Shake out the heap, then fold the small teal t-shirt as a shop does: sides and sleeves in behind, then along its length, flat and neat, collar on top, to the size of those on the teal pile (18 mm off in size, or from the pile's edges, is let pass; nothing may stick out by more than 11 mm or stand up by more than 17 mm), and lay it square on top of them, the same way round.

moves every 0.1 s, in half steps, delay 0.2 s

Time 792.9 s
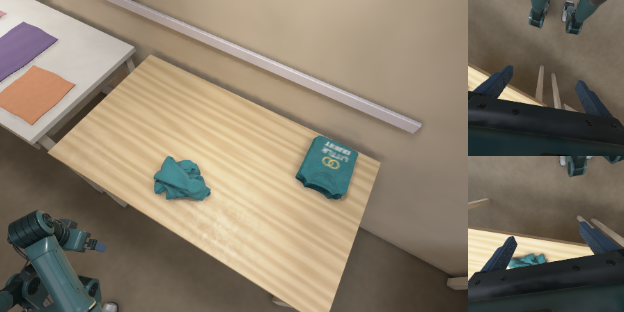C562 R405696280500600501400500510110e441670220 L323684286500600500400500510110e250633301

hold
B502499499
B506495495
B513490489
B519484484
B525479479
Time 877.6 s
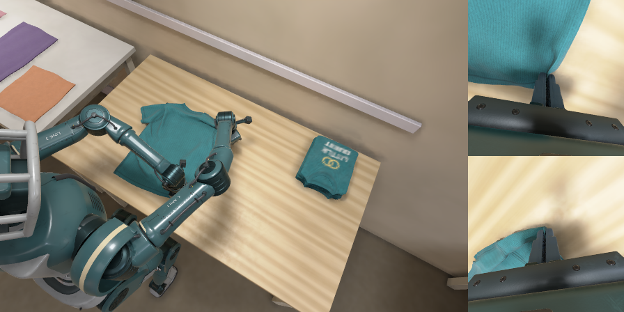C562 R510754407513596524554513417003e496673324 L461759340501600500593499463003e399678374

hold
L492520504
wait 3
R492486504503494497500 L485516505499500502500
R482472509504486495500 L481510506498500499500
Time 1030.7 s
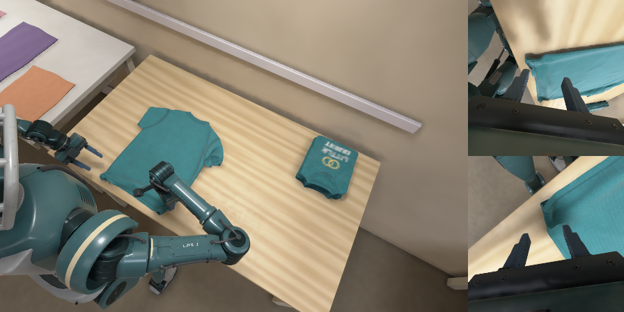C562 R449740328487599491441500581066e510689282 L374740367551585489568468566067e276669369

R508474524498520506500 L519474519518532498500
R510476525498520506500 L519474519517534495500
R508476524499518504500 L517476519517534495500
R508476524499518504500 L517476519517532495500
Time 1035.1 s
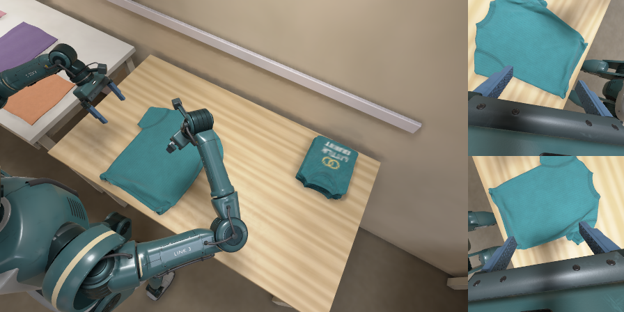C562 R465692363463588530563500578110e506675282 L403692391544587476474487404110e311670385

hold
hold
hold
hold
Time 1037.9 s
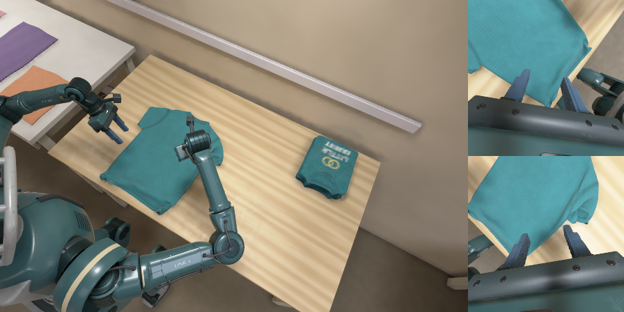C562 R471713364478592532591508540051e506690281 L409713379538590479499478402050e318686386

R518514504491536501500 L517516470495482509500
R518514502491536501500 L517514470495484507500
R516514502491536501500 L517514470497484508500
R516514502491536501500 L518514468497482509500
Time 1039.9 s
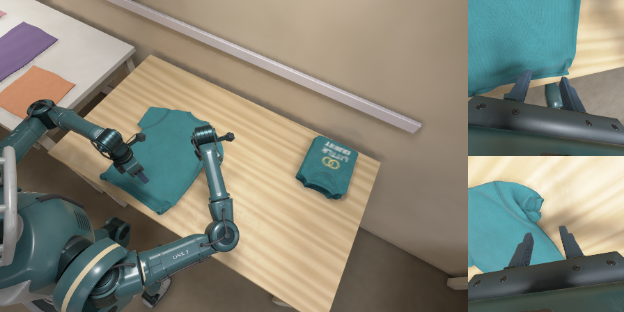C562 R489730367502599512554509416046e502693290 L430730345521597489567478429050e354689384

R510540519493536502500 L536540453501484509500
R509538518493536502500 L536540453503484510500
R508538520495536502500 L536538453503486510500
R508540520494536504500 L536538453503486510500
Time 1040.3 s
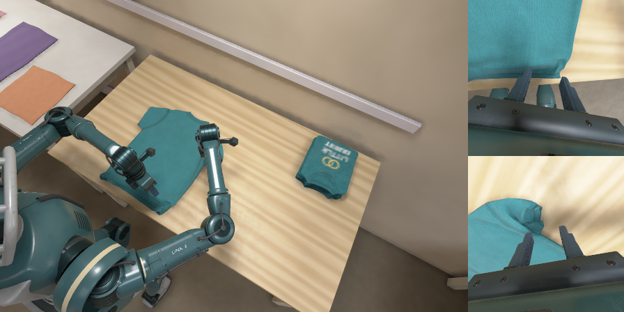C562 R491738371502600507532506406046e499695294 L436738336515599491575483437050e364692380

R510540519492536504500 L535538455503484510500
R509536518493534502500 L534536457503484510500
R505522510497520501500 L522522474
R501508504500508500500 L508508490
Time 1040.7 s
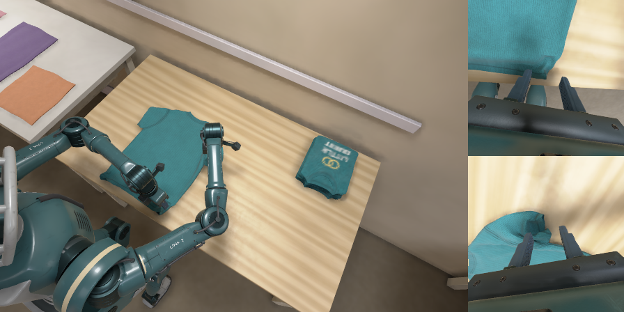C562 R493747375500600500502500400046e493698301 L445747325507600495584491447050e381695369

hold
L498500499500500500500
hold
L500500500
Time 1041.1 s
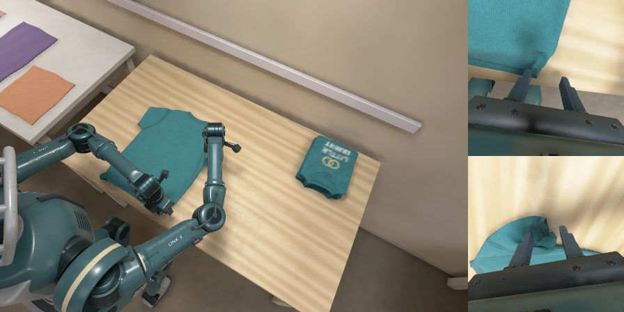C562 R494749376500600500496500400046e493698302 L447749323506600496586493449050e382696368

hold
L501500503
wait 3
R503510499500500500496 L499510502502500501492
R503522497 L497522501
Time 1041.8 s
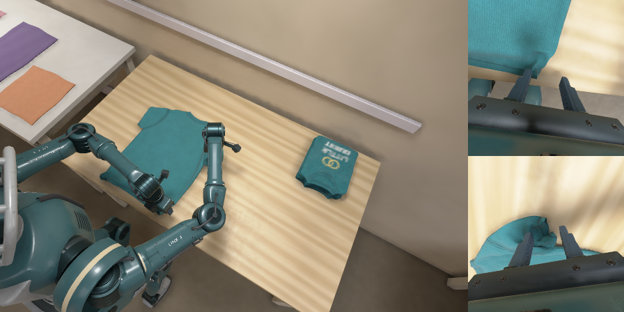C562 R494749376500600500496500400046e493698302 L447749323506600496585493449050e382696368

R504530495 L497528501501500503500
R504528495 L499528504501500503500
R503528497 L499528504501500503500
R503526497 L499526504501500503500
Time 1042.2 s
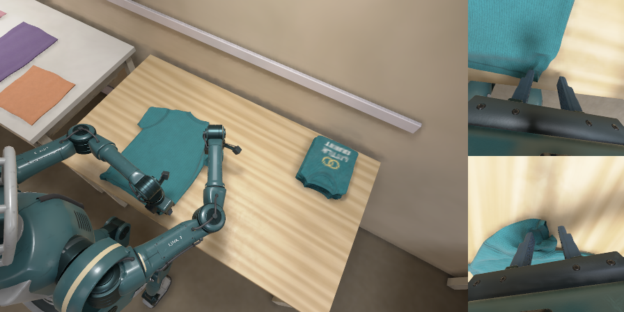C562 R494753376500600500496500400042e493699301 L446753323505600497586494449042e382697367

R503520499 L499518502
R501512498 L500512500
R500510500 L500508500
R500508500 L500506500
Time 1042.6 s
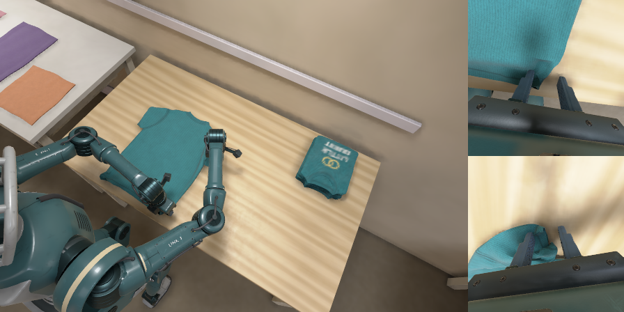C562 R495758375500600500496500400042e492702301 L446758324503600498586496448042e382700366

R500508500 L500508500
R500508500 L500508500
hold
R500506500
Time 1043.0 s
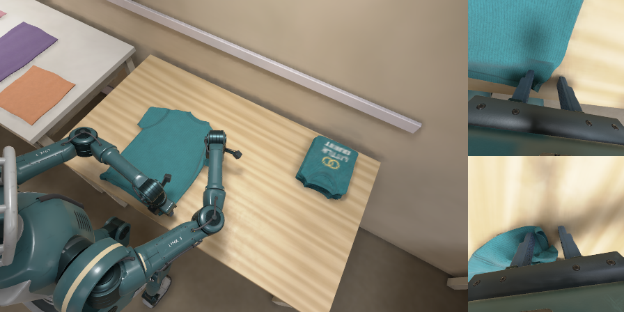C562 R495760375500600500496500400042e492702301 L446759324503600498586496448042e382700366

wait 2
R499506502500500500493 L497506501500500500493
R500506506500500500486 L495506502500500500486
R499506508 L492506506
R500506506497500501489 L492506504498500499488
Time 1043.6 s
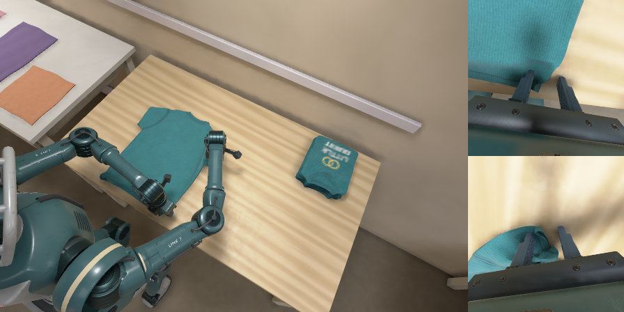C562 R495760376500600501496501400032e492702301 L446759324503600499586497448033e382700366

R500506506 L492506504
R500506506497500501490 L494506504498500499490
R499506508498500499490 L492506506500500500490
R499506508498500499494 L492504504500500500494
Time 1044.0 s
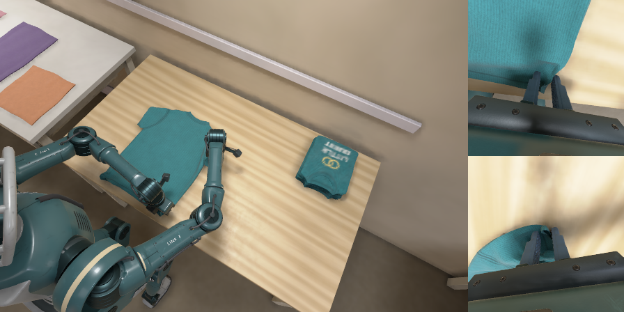C562 R495760378500600500496500400012e490702303 L444759325503600498586497448012e380700368

R501506509500500500494 L492506506500498500495
R501506509 L492504506
hold
L497504503
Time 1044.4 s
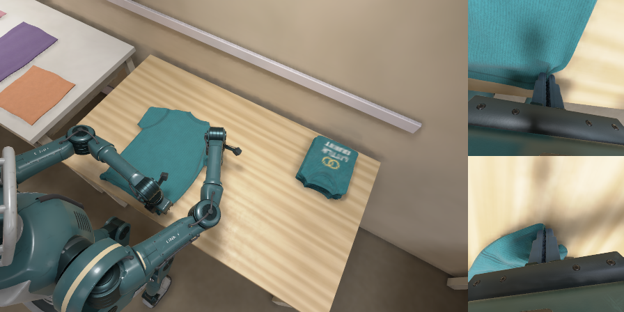C562 R495760379500600500496500400003e489701305 L443759326503600499586496449003e379700369

hold
R499506502
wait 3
R508500503502492501500 L500502500
R516496503504484499500 L501500498
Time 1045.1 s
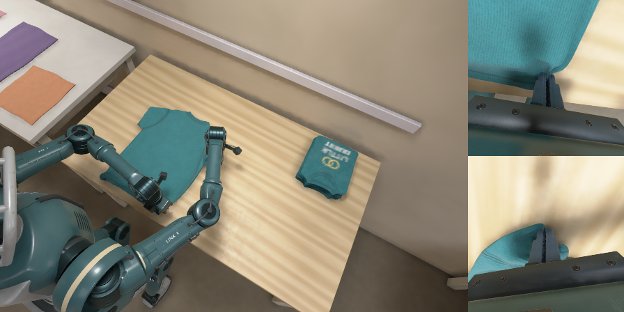C562 R495760380501600500496500400003e488701305 L442759326503600498586496449003e378700369

R520492503506480496500 L499498496
R520488503506480496500 L499496496
R520486503506482496500 L501494496
R520486503506482496500 L501494496
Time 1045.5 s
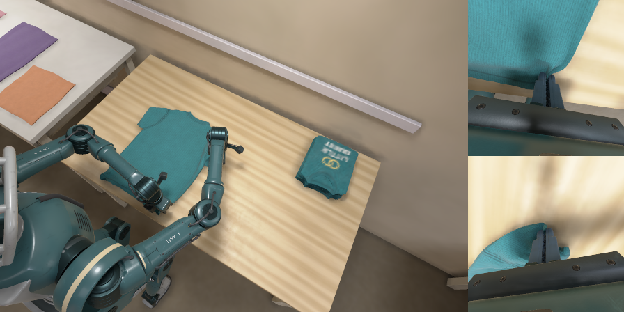C562 R498759380502600503507503400003e490700304 L442759326503600498586497449003e379700369

R518488502506482496500 L502494494
R520488505506480496500 L502494494
R519494511508478494500 L501496496
R521498518510478491500 L499498496
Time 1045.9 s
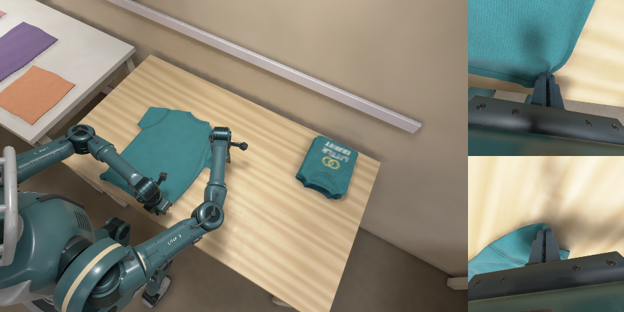C562 R502756381504600507519506402003e492699302 L442758325503600498586497449003e379700368

R522500521510478489500 L499500496
R522500521510478489500 L499500496
R522500521510476491500 L499502496
R521500520510478491500 L500500494
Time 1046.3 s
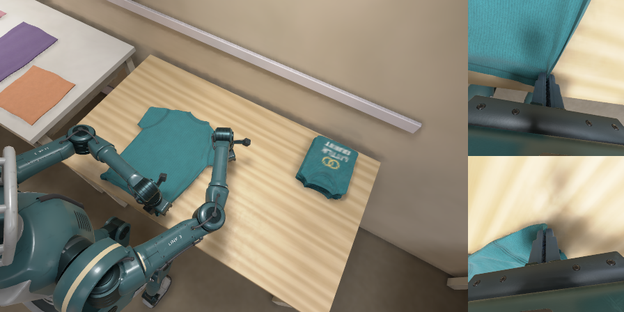C562 R507755385509598516537511408003e493698302 L443757324503600498586497449003e380699368

R521500520510478489500 L500500494
R521500518510480489500 L499500496
R515500512507486492500
hold
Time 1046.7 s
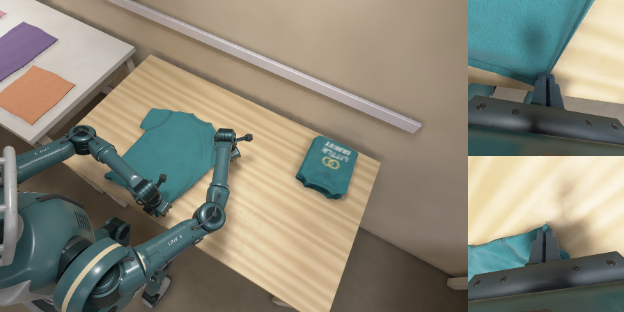C562 R511755389513596525553514417003e493698301 L443757323503600499586497449003e380700368

hold
hold
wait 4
R492480506500492494500 L500494500497500497500
R484460509500482487500 L500486500496500494500
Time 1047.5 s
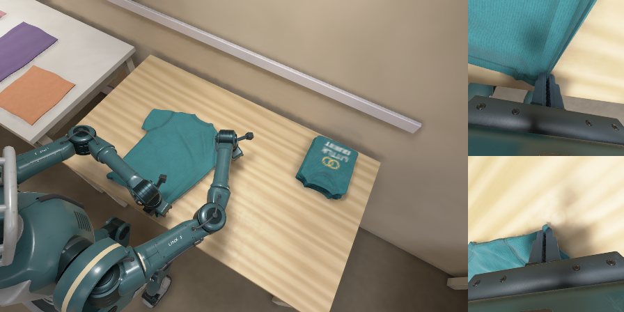C562 R512755390514595527557514419003e493698301 L443757323503600499586497449003e380700368

R481448510501478485500 L499482502494500492500
R480450510499478485500 L499484502494500492500
R471456517499478485500 L497486503493500489500
R460462524500476483500 L492488506490500486500
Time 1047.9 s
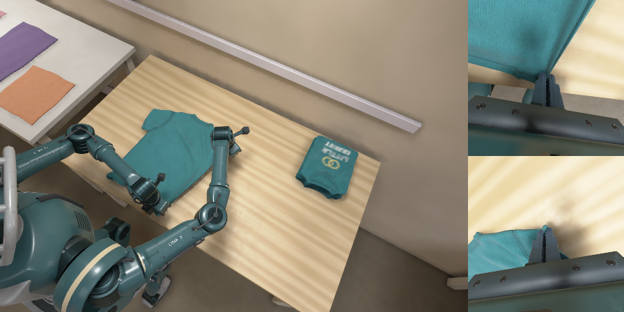C562 R509747391519594529568509427003e495694301 L443755323508600496586491449003e377699370

R456462529500476483500 L489488507488500485500
R453466530500476483500 L489488507491500484500
R449476531498474482500 L487492508491500484500
R443486535498474480500 L482496509490500486500
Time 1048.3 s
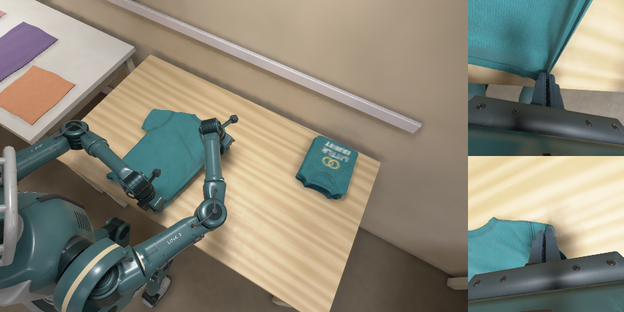C562 R500739396525591533580500440003e493691305 L441752324518598489584479450003e369701375

R441490536497472480500 L481496510488500485500
R441492536497472480500 L481496510489500483500e447508519
R441500536497474480500 L481502512491500484500
R441510536497476480500 L479506512492500487500
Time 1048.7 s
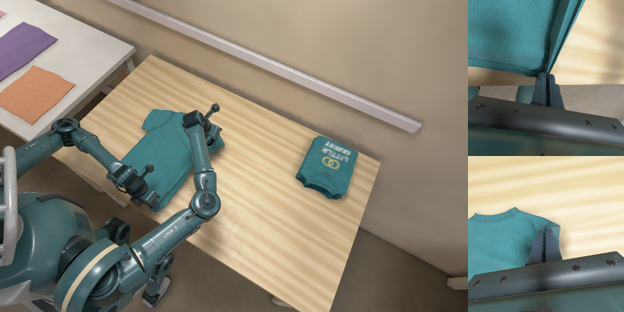C562 R488736403531588537590486458003e487689311 L438751326529594482581466452003e358703379

R441516536495474479500 L479508512492500487500
R443520535495474479500 L478508514492500487500
R446526532493478483500 L481510512491500488500
R451534529493480485500 L484512509493500489500
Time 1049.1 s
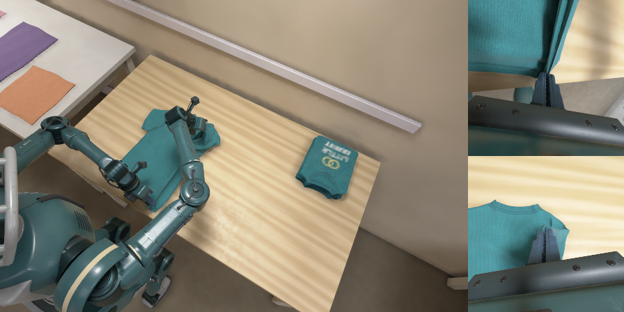C562 R475738411537584540593471476003e478690319 L433752329539589477576454455003e346706381

R456538529493482485500 L487512508494500492500
R456540527493482483500 L485512507496500492500
R455550524493480485500 L485516505496500492500
R460558522492480487500 L487518506496500492500
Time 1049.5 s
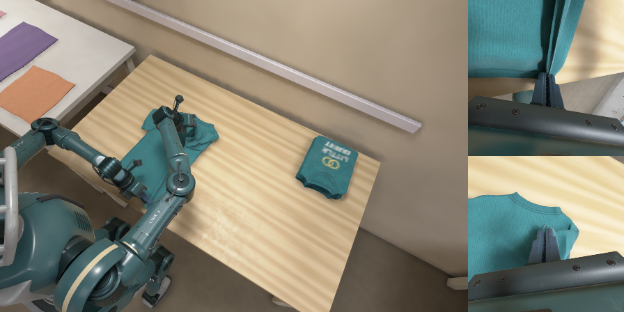C562 R465745418541581541591459491003e465692325 L430754331546585473573447457003e337709381

R476540515494486492500 L494512504
R492514506 L497504501498500499500
hold
hold
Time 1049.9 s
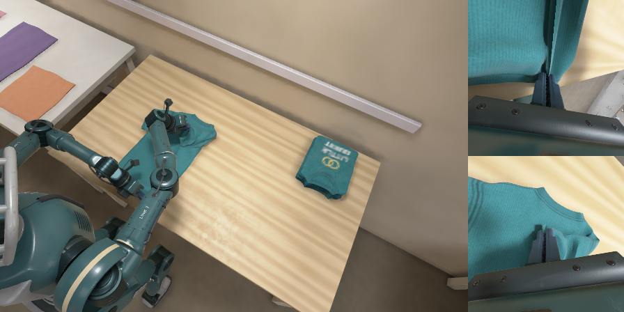C562 R458755421543580542587451504003e456695328 L428757332549582471570443458003e333710380

hold
hold
R495496502
R487492506
R483490507
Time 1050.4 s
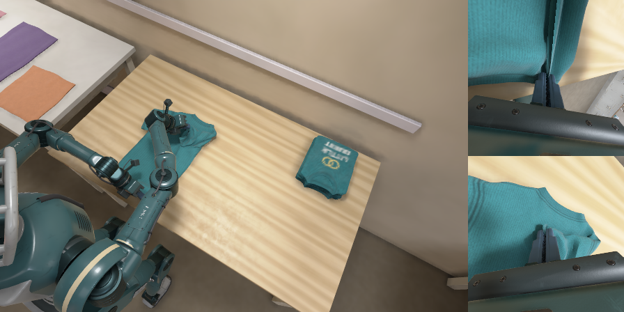C562 R458755421543580542587452504003e456695328 L428757332549582471571443458003e333710380

R485492507
R487498508
R485506507
R485510507
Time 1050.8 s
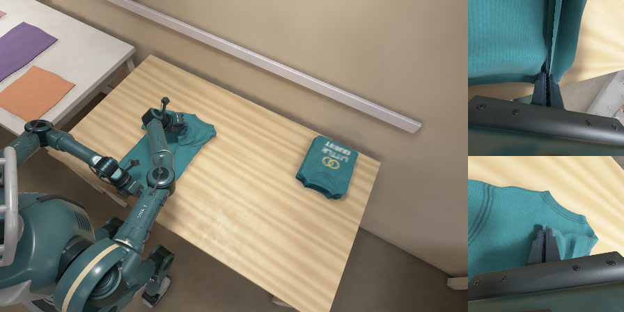C562 R455753423543580542587452503003e453694329 L428757332549582471571443458003e333710380

R487510508
R492506506
hold
hold
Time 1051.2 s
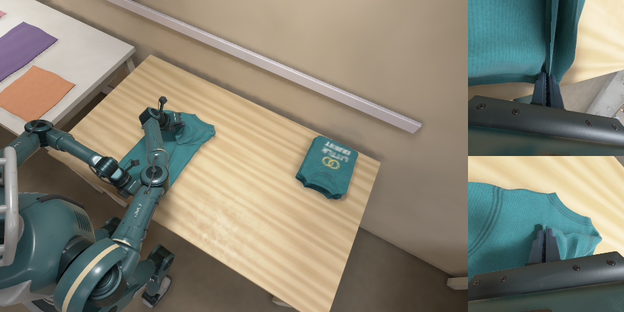C562 R452755424543580542587452503003e448695330 L428757332549582471571443458003e333710380

hold
R518480485503504503500 L506494496501500503500
R537460468504508506500 L512486491504500506500
R548452460504512506500 L516484491506500508500
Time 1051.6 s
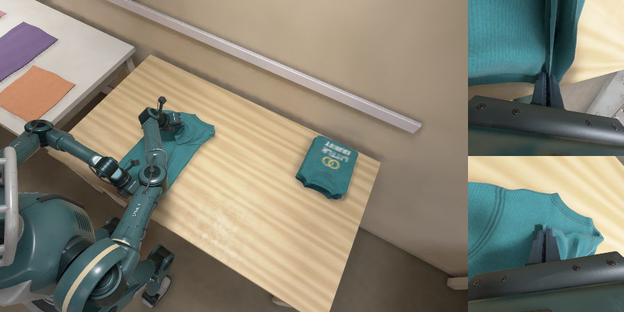C562 R452753423542580542588452502003e451694329 L428756332549583471571444458003e334710380

R544454458504512508500 L516484491506500508500
R548458460506516513500 L516486491503500510500
R555464458507520517500 L519488490505500510500
R558468455507522517500 L519492490505502510500
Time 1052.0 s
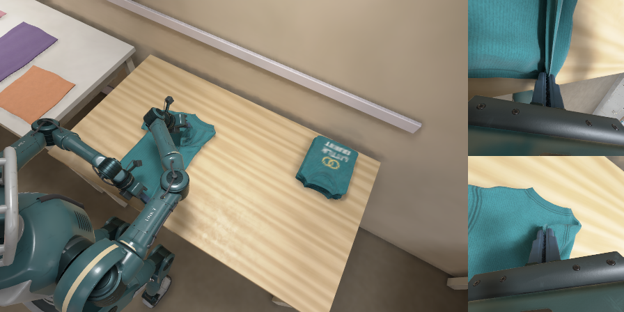C562 R462744414541581542591458492003e470691323 L431753330543586474575450456003e342708381

R558470457507520517500 L519492490506502508500
R554476462505520517500 L517494489506500508500
R552486466503518516500 L517496489
R549492469503518516500 L514498490503500503500
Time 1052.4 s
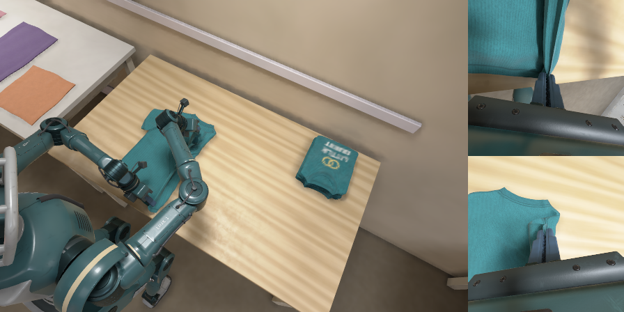C562 R475737406536584540593471477003e483689315 L435751328537590478577457454003e351706380

R542494472504516514500 L513498494503500503500
R503500497501502503500 L503500499
R462508523497488490500 L492502506499500497500
R439514536495482483500 L484502509496500494500
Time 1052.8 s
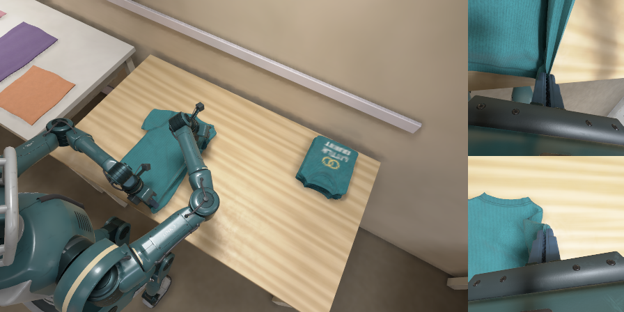C562 R482736401533586538592479468003e489689310 L438751326535591479579459453003e356705379

R439514536493480483500 L483502511496500494500
R444522531495480483500 L484504509496500494500e468500508
R447530530495482483500 L481508510494500492500
R448536528493482483500 L481510512495500490500
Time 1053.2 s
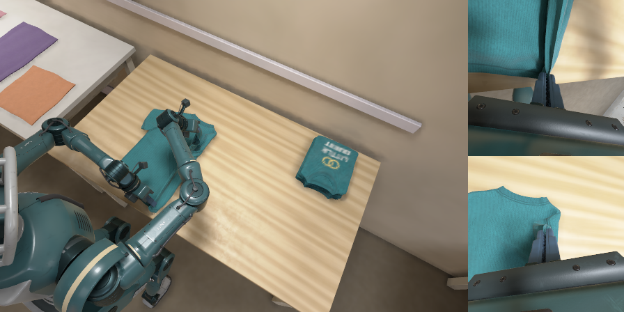C562 R471739407537584539593468481003e481690316 L435751328538590477577455454003e351706380

R451534529493482483500 L481510510495500490500
R460536524496484486500 L484512509494500492500
R468538518497486490500 L487514508494500492500
R471538517496488494500 L489514507494500492500
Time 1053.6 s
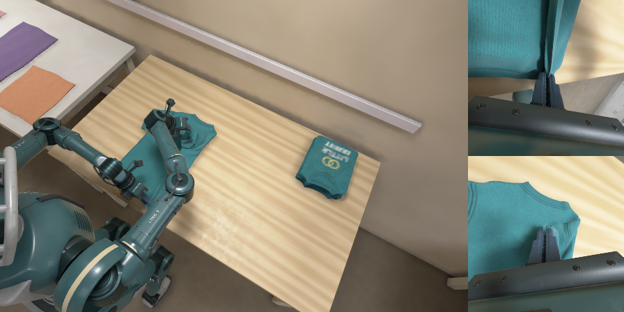C562 R459747414542580542589455496003e467692324 L430754331545585473573448456003e340708381

R473534516496490494500 L490514505494500492500
R481522510
R494508504501498498500 L497504501
R500500500
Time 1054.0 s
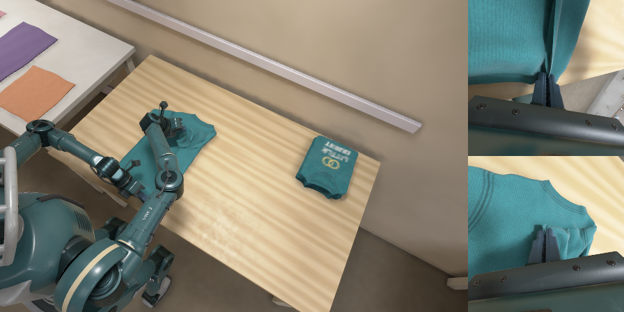C562 R453754417543580542587452503003e460695327 L428757332549582471571443458003e333711380

hold
hold
R499500502500500500511 L500500500500500500511
R497502503500500500519 L500498500500500500519
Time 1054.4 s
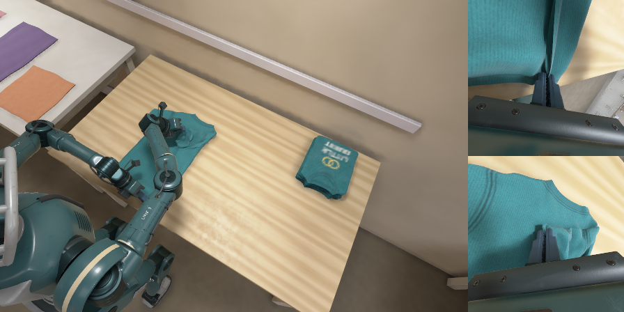C562 R453754417543580543587451503003e460695327 L428757332549582471571443458003e333711380

hold
R495498502500500500510 L499496502500500500512
R495496502 L497494503
R493494502 L495494502
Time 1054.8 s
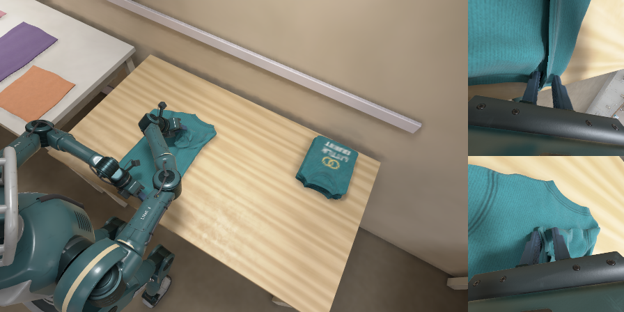C562 R453755418543580543587451503025e459695327 L428756332549582471571443458026e333710380

R493494502 L495494502
R491492501 L494492504
R489488500 L492488506501500503500
R487484500501502503500 L487482506
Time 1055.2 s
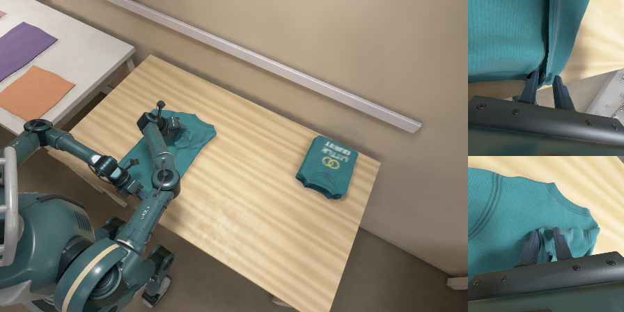C562 R451753418543580543587451503025e458695327 L427755333549582471571443458026e332709380

R487482500501504503500 L487480508503500503500
R488478498501506503505 L486480510504500506504
R486468491503512510500 L484470516505500510500
R490458481502518518500 L483462524508500513500
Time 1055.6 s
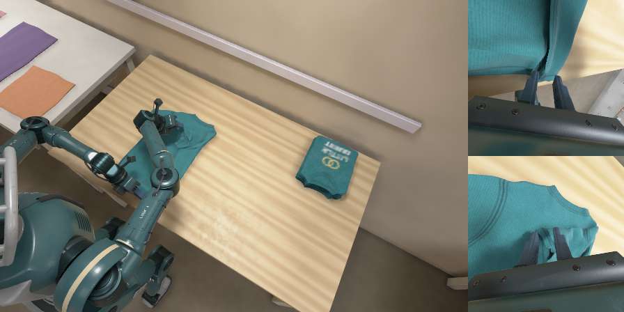C562 R448749418543580542588453500026e458693328 L424751334547584472572446457029e331706382

R493454476501522522500 L482458526509500516500
R493458478501520522500 L483460524509500516500e514454515
R494474487502514513500 L490474516
R498492495
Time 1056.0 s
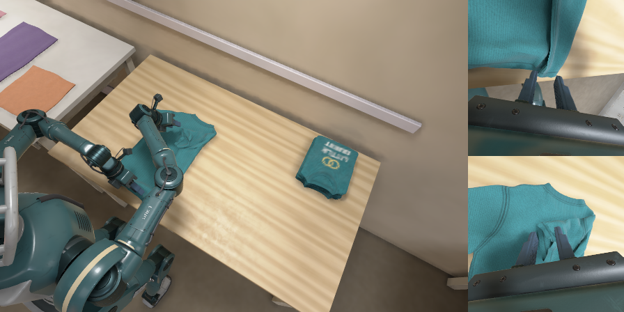C562 R447740414536585538593466487030e462689327 L421742339538590478578456455030e333698385

hold
hold
hold
hold
R531510485500504500493 L473492522507498509505
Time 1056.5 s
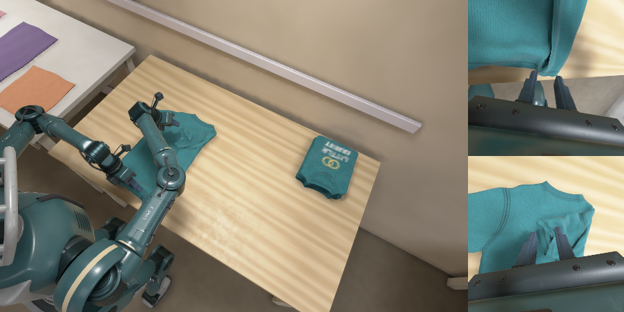C562 R446739413536586537593468484030e463689327 L420741340537591478578457454030e333697385

R563520471502510501500 L446482545514496515500
R578524466502514501500 L437476552515494518500
R571524468502512501497 L437478552515494518505
R554532473501510498500 L438484556514494515500
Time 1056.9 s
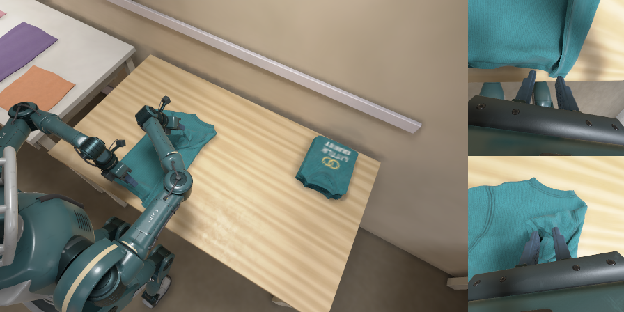C562 R457742408538585536592468478023e471691323 L411738347529595486583468453035e328691386

R539540480499510496500 L441492560512496515500
R529542485498510495500 L442494562512498515500
R526540486498508495500 L444496561512498513500e451476493
R513530492498506495500 L455498548509496510500e462480493
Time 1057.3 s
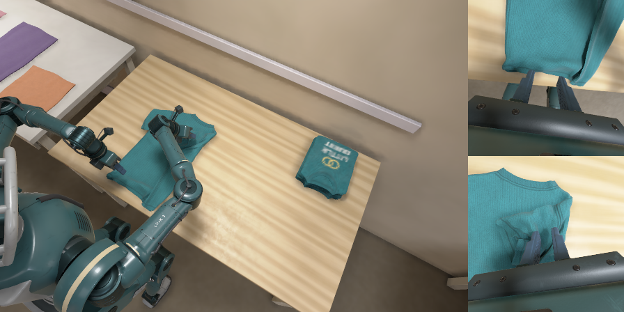C562 R466750403542585533590466472020e476695319 L398735360519598496587482454040e317686386

R498520499498504495500 L469500534506496506500
R490514503498502495500 L475500529504498506500
R490512503 L477500530504498506500
R483508507 L477500530505496504500
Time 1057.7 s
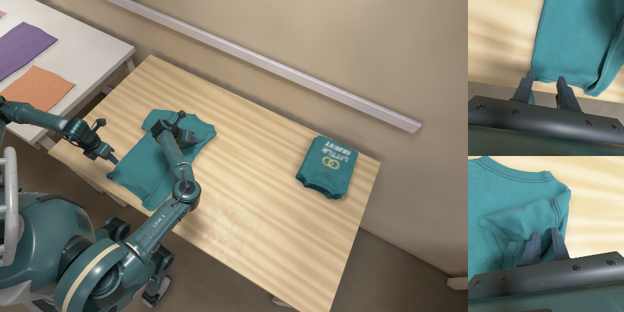C562 R467755403546584530588463469020e473697320 L390735368513599502589489455040e310683384

R478504509 L475500534506498502500
R475502510 L473500535504498501500
R475500510 L475500536504498501500
R476500508 L475500536503496503500
